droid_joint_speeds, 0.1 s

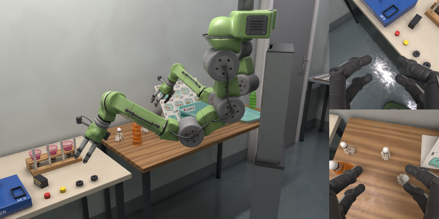R joints 21 -20 60 79 34 -102 120, 554 -365 246, 53 -17 -83, -31 -95 0, 71, tips 18 -44 146, 18 44 146, -18 43 146, -18 -44 146. L joints 24 -13 57 77 148 107 -128, 562 400 251, 50 17 -85, 33 -94 1, 42, tips 19 29 146, 18 -29 147, -18 -29 146, -18 29 147. Torso joints 818. Base. Camera -115 1267 791, 34 -88 -32, -93 -36 -1

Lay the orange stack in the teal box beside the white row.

[0.00, -0.02, 0.01, 0.02, 0.00, -0.01, 0.00, 0.43, 0.000, 0.000, 0.000, 0.000, 0.000, 0.000, 0.000, 0.000, 0.000, 0.000, 0.000, 0.000, 0.01, -0.02, 0.01, 0.02, 0.00, 0.01, -0.01, 0.67, 0.000, 0.000, 0.000, 0.000, 0.000, 0.000, 0.000, 0.000, 0.000, 0.000, 0.000, 0.000, 0.000, 0.006, 0.041, 0.05]
